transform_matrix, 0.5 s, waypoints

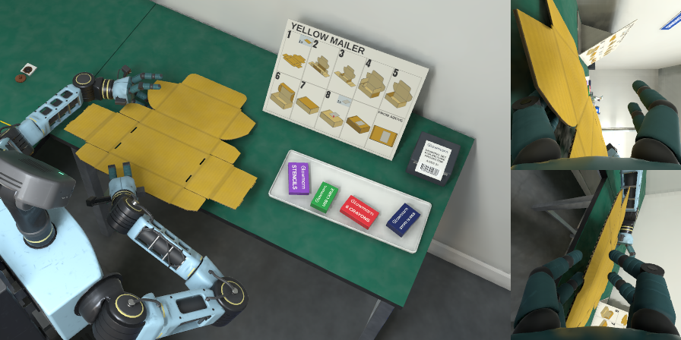R 326 138 147, 40 71 -58, 28 50 82, 35, tips 19 -26 131, 19 26 131, -19 26 131, -19 -25 131. L 598 335 80, 68 -73 0, -1 -1 100, 100, tips 19 58 131, 19 -58 131, -19 -58 131, -19 58 131. Base. Camera -66 -714 1692, 37 35 -86, 74 -68 4
right matrix: -0.872 0.282 0.401 0.326 0.490 0.502 0.713 0.138 -0.001 0.818 -0.576 0.147; gripper: 0.035; thumb: 0.019 -0.026 0.131; index: 0.019 0.026 0.131; middle: -0.019 0.026 0.131; ring: -0.019 -0.025 0.131
left matrix: 0.734 -0.015 0.679 0.598 0.679 -0.008 -0.734 0.335 0.016 1.000 0.004 0.080; gripper: 0.100; thumb: 0.019 0.058 0.131; index: 0.019 -0.058 0.131; middle: -0.019 -0.058 0.131; ring: -0.019 0.058 0.131
base: 0.000 0.000 0.000

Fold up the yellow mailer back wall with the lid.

right matrix: -0.872 0.281 0.402 0.311 0.490 0.502 0.712 0.131 -0.001 0.818 -0.576 0.034; ring: -0.019 -0.025 0.130
left matrix: 0.733 -0.014 0.680 0.598 0.680 -0.008 -0.734 0.335 0.016 1.000 0.004 0.080; thumb: 0.019 0.058 0.132; index: 0.019 -0.059 0.132; middle: -0.019 -0.059 0.131
